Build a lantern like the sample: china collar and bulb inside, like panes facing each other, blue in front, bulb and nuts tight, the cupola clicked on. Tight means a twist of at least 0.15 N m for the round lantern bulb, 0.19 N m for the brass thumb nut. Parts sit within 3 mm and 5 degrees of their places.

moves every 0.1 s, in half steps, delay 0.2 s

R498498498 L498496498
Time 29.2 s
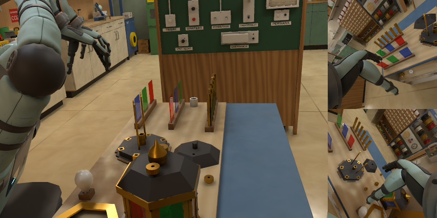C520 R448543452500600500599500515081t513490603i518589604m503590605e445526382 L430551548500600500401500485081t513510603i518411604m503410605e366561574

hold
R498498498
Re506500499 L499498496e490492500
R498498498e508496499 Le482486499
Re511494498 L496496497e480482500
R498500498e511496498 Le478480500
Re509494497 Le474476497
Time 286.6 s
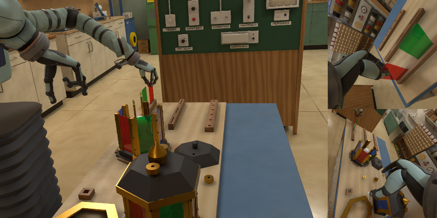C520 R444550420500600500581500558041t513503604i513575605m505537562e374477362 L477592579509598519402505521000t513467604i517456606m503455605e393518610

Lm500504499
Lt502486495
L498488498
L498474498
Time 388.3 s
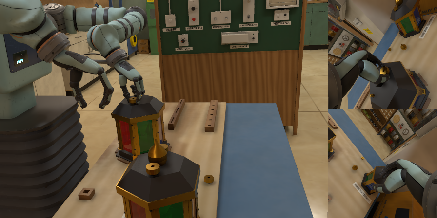C520 R461550404500600500600500496028t513519604i518559605m503559605e376489368 L472572469500600500415500552010t510476604i514445605m506462562e470522554

Lt497489499i502511498
Lt499489499
Lt496497500i503503500
Lt496500500i504500500
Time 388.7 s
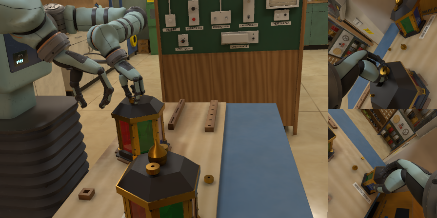C520 R461550404500600500600500496028t513519604i518559605m503559605e376489368 L472572469500600500415500552007t503474604i521447606m506462562e470522554

Lt495502500i505498500
Lt498503500i503497500
Lt504506500i497494500
Lt510507500i490493500
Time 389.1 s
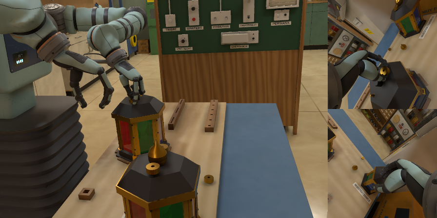C520 R461550404500600500600500496028t513519604i518559605m503559605e376489368 L472572469500600500415500552005t498473604i526448606m506462562e470522554

Lt513507500i486494500
Lt511503499i489498499
Lt507497499i495504499
Lt503491499i499509499
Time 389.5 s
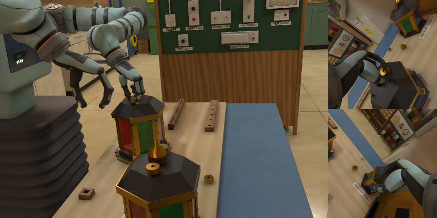C520 R461550404500600500600500496028t513519604i518559605m503559605e376489368 L472572469500600500415500552016t506480605i518441606m506462562e470522554

Lt501489499i500511499
Lt499492498i501509498
Lt498492498i502508498
Lt497492498i503508498
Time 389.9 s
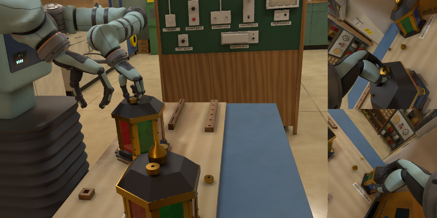C520 R461550404500600500600500496028t513519604i518559605m503559605e376489368 L472572469500600500415500552011t512477604i513445606m506462562e470522554

Lt497491498i504508498
Lt496490499i504509498
Lt496490499i504510498
Lt497489499i504511498
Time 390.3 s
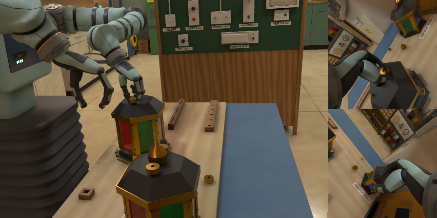C520 R461550404500600500600500496028t513519604i518559605m503559605e376489368 L472572469500600500415500552010t509476604i515445606m506462562e470522554

Lt498489498
Lt499489498i500510497
Lt496499500i503501500
Lt495502500i505498500
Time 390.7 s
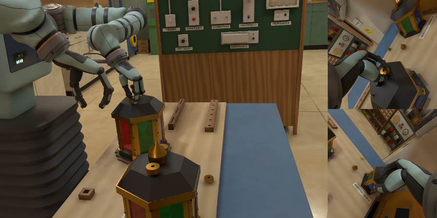C520 R461550404500600500600500496028t513519604i518559605m503559605e376489368 L472572469500600500415500552005t502473605i523448606m506462562e470522554

Lt496503500i504497500
Lt501505500i499495500
Lt507507500i492493500
Lt513507500i488493500
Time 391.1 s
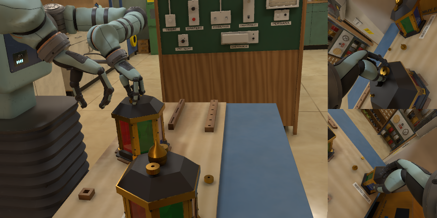C520 R461550404500600500600500496028t513519604i518559605m503559605e376489368 L472572469500600500415500552006t497474604i527448606m506462562e470522554

Lt513505500i488495500
Lt509500499i493501499
Lt504494499i497507499
Lt502489498i500511498
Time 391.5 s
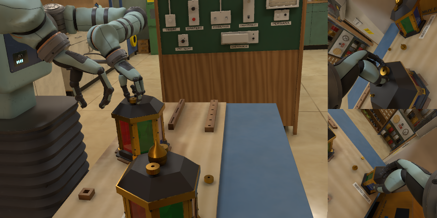C520 R461550404500600500600500496028t513519604i518559605m503559605e376489368 L472572469500600500415500552017t509481605i516440606m506462562e470522554

Lt499490498i501510498
Lt498492499
Lt497492498i502508498
Lt497492498i504509498
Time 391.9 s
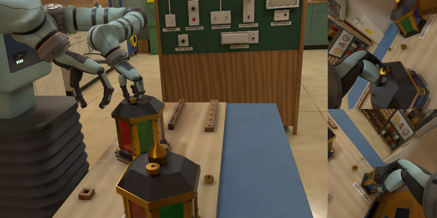C520 R461550404500600500600500496028t513519604i518559605m503559605e376489368 L472572469500600500415500552010t512476604i513445605m506462562e470522554

Lt496491498i504509498
Lt496490499i504510498
Lt496489499i503510498
Lt497488499i503511498
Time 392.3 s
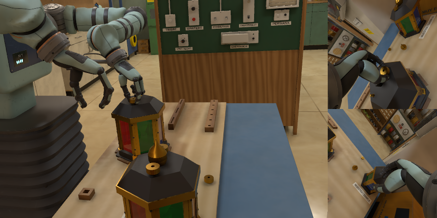C520 R461550404500600500600500496028t513519604i518559605m503559605e376489368 L472572469500600500415500552009t508476604i517445605m506462562e470522554

hold
Lt496498500i503502500
Lt496501500i504499500
Lt495502500i504498500
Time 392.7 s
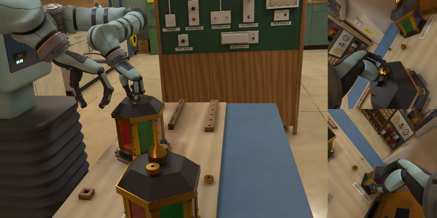C520 R461550404500600500600500496028t513519604i518559605m503559605e376489368 L472572469500600500415500552004t501472605i524449606m506462562e470522554

Lt498504500i501496500
Lt505506500i495493500
Lt511507500i489493500
Lt514506500i487494500
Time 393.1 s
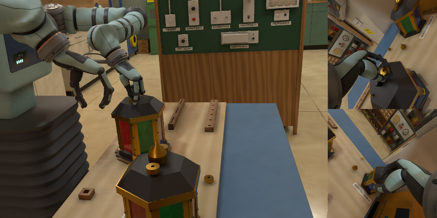C520 R461550404500600500600500496028t513519604i518559605m503559605e376489368 L472572469500600500415500552008t497475605i527446606m506462562e470522554

Lt511502499i491499499
L498498502t506496499i496505499
Lt502491498i499510499
Lt501490498i500511499
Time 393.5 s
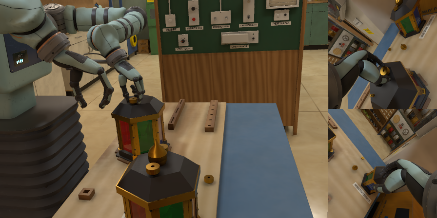C520 R461550404500600500600500496028t513519604i518559605m503559605e376489368 L472572469500600500415500552016t511480604i513441605m506462562e470522554

Lt499492498i501509498
Lt498492498i502508498
Lt498492499i504508498
Lt496491499i504508498
Lt496490499i505509498
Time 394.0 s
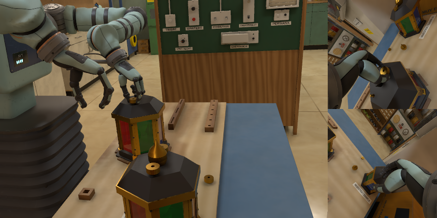C520 R461550404500600500600500496028t513519604i518559605m503559605e376489368 L472572469500600500415500552010t511477604i513445606m506462562e470522554

Lt496489498i504510498
Lt497489498i503511497
Lt498489499i501511498
hold
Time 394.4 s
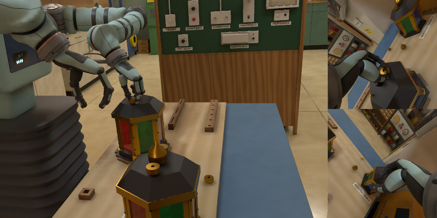C520 R461550404500600500600500496028t513519604i518559605m503559605e376489368 L472572469500600500415500552008t505475605i520446606m506462562e470522554

Lt496499500i503500500
Lt495502500i505498500
Lt497503500i504496500
Lt502506500i498494500
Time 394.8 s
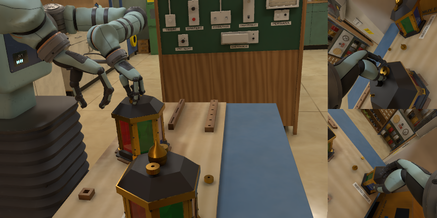C520 R461550404500600500600500496028t513519604i518559605m503559605e376489368 L472572469500600500415500552003t500472605i524449606m506462562e470522554

Lt509507500i491493500
Lt513507500i487494500
Lt513504499i489497499
Lt508499499i494502499
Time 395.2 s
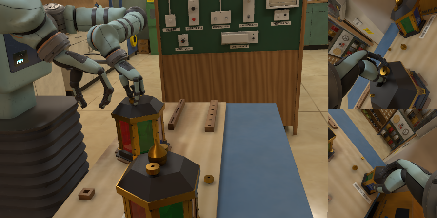C520 R461550404500600500600500496028t513519604i518559605m503559605e376489368 L472572469500600500415500552011t500477605i524443606m506462562e470522554

Lt504493499i498508499
Lt501490499i500511499
Lt499491499
Lt498492498i501508498
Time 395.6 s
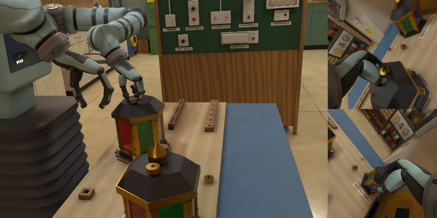C520 R461550404500600500600500496028t513519604i518559605m503559605e376489368 L472572469500600500415500552013t512478604i513443605m506462562e470522554

Lt498492498i503508498
Lt497492498i504509498
Lt496491498i505509498
Lt495490499i504510498
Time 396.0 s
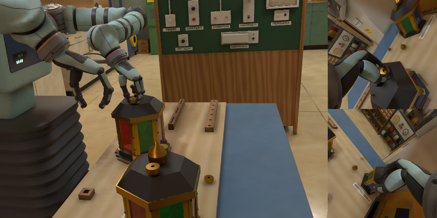C520 R461550404500600500600500496028t513519604i518559605m503559605e376489368 L472572469500600500415500552010t511476604i513445606m506462562e470522554

Lt496489499i503510498
Lt498488499i502511498
Lt500489498
Lt496498499i503502499
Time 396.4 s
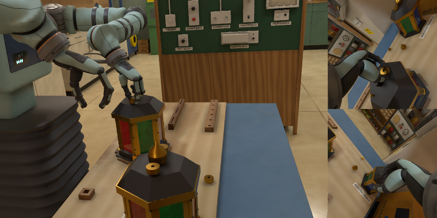C520 R461550404500600500600500496028t513519604i518559605m503559605e376489368 L472572469500600500415500552007t504474605i520447606m506462562e470522554

Lt495501500i504499500
Lt495503500i504498500
Lt500505500i501495500
Lt506507500i494493500
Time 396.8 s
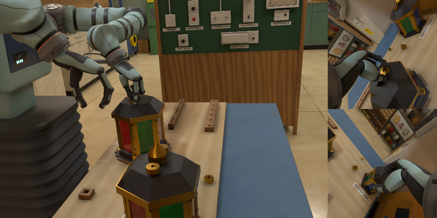C520 R461550404500600500600500496028t513519604i518559605m503559605e376489368 L472572469500600500415500552004t498472604i525449606m506462562e470522554

Lt512507500i488493500
Lt513506500i487495500
L498498502t510501499i492500499
Lt505495499i496506499
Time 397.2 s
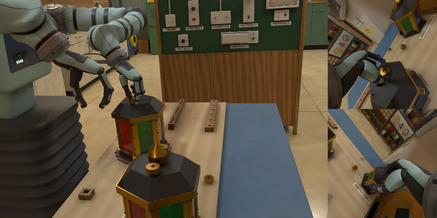C520 R461550404500600500600500496028t513519604i518559605m503559605e376489368 L472572469500600500415500552014t503479605i521442606m506462562e470522554

Lt503490498i500510498
Lt499490498i501510498
hold
Lt498492499i502508499
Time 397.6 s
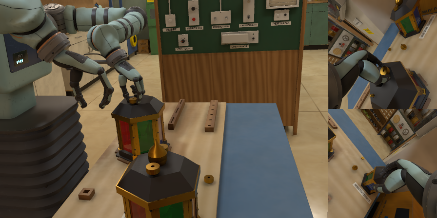C520 R461550404500600500600500496028t513519604i518559605m503559605e376489368 L472572469500600500415500552012t512477604i513444605m506462562e470522554

Lt497492499i503509499
Lt496491499i504509498
Lt496490498i505510497
Lt496489498i504510497
Lt497489499i503510498
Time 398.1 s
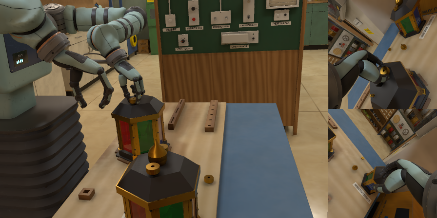C520 R461550404500600500600500496028t513519604i518559605m503559605e376489368 L472572469500600500415500552010t509476604i516445606m506462562e470522554

Lt499489499i501510498
Lt496497500i503503500
Lt496500500i504500500
Lt495502500i505498500
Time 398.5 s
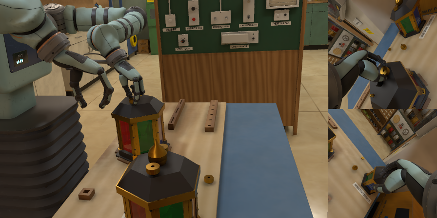C520 R461550404500600500600500496028t513519604i518559605m503559605e376489368 L472572469500600500415500552005t502472604i523448606m506462562e470522554

Lt498503500i502497500
Lt504506500i497494500
Lt510508500i490493500
Lt514507500i487494500
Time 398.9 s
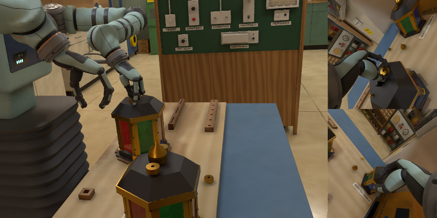C520 R461550404500600500600500496028t513519604i518559605m503559605e376489368 L472572469500600500415500552006t497474604i527447606m506462562e470522554

Lt512504500i490498500
Lt507498499i494503499
Lt503492498i498509498
Lt501489498i500511498
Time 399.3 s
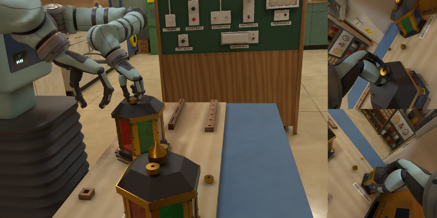C520 R461550404500600500600500496028t513519604i518559605m503559605e376489368 L472572469500600500415500552017t509480605i515440606m506462562e470522554

Lt499491499i501509499
Lt498492499i502508499
Li503508498
Lt497492498i505509498
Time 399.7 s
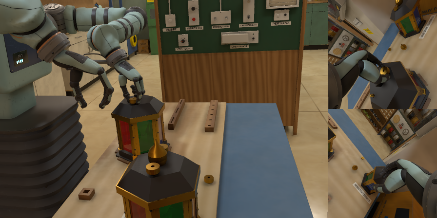C520 R461550404500600500600500496028t513519604i518559605m503559605e376489368 L472572469500600500415500552010t511476604i512445605m506462562e470522554

Lt496491498
Lt496490499i504510498
Lt496489499i503510498
Lt498488499i503511498
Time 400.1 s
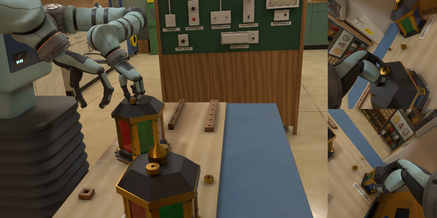C520 R461550404500600500600500496028t513519604i518559605m503559605e376489368 L472572469500600500415500552009t508476604i517445606m506462562e470522554

hold
Lt496499500i503501500
Lt495502500i504498500
Lt496503500i503497500
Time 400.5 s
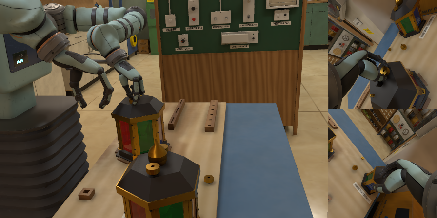C520 R461550404500600500600500496028t513519604i518559605m503559605e376489368 L472572469500600500415500552003t501472605i524450606m506462562e470522554

Lt501505500i499494500
Lt508507500i493493500
Lt513508500i488493500
Lt514506500i488495500
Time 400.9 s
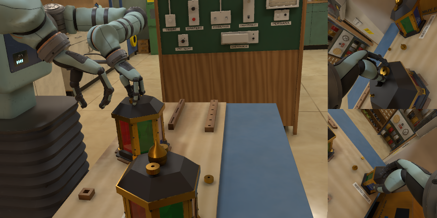C520 R461550404500600500600500496028t513519604i518559605m503559605e376489368 L472572469500600500415500552007t497474605i527446606m506462562e470522554

Lt509500499i492501499
Lt505494499i497507499
Lt502489498i500511498
Lt499491498i501510498
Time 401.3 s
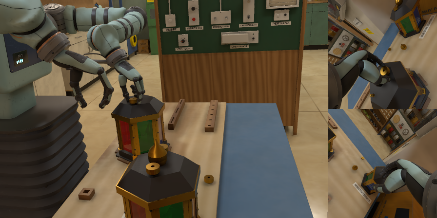C520 R461550404500600500600500496028t513519604i518559605m503559605e376489368 L472572469500600500415500552017t511481605i513440606m506462562e470522554

hold
Lt498492498i503508498
Lt497492498i504509498
Lt496491498i505509498
Lt496490499i504510498
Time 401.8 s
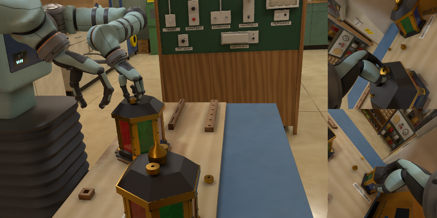C520 R461550404500600500600500496028t513519604i518559605m503559605e376489368 L472572469500600500415500552010t511476604i513445605m506462562e470522554

Lt496489499i503510498
Lt497488499i502510498
Li501510498
Lt496498500i503502500
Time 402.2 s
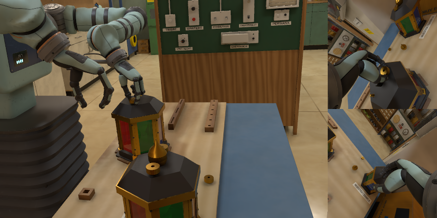C520 R461550404500600500600500496028t513519604i518559605m503559605e376489368 L472572469500600500415500552008t505475604i520447606m506462562e470522554

Lt495501500i504499500
Lt495502500i504498500
Lt499504500i502496500
Lt506506500i496494500
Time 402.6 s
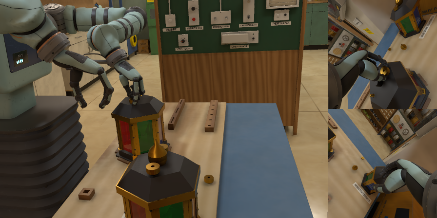C520 R461550404500600500600500496028t513519604i518559605m503559605e376489368 L472572469500600500415500552004t499472604i525449606m506462562e470522554

Lt511507500i489493500
Lt514507500i486494500
Lt511503499i490499499
Lt507496499i496505499
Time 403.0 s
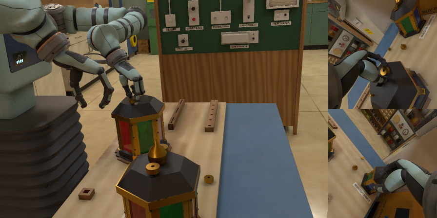C520 R461550404500600500600500496028t513519604i518559605m503559605e376489368 L472572469500600500415500552013t502477605i522442606m506462562e470522554

Lt503491499i500510499
Lt501489499i501511499
Lt498492498
Lt498492498i502508498
